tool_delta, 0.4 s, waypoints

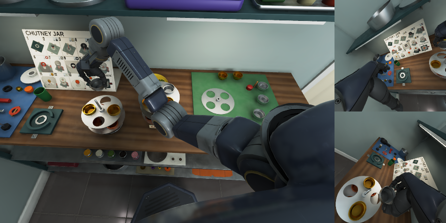R -275 429 411, 0 100 0, -97 0 24, 33, tips 15 14 124, 15 80 126, 6 44 63, -10 42 56, -22 41 51. L -510 263 207, 0 100 0, 38 0 -92, 96, tips 15 12 123, 21 -106 124, 4 -106 125, -13 -107 122, -28 -104 102. Base. Head -22 57. Camera 656, 0 84 54, 100 0 0

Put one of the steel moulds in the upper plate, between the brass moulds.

R500508559500500500485t500512499i501488499m500500500r500500500l500500500 L501500500 B500500500
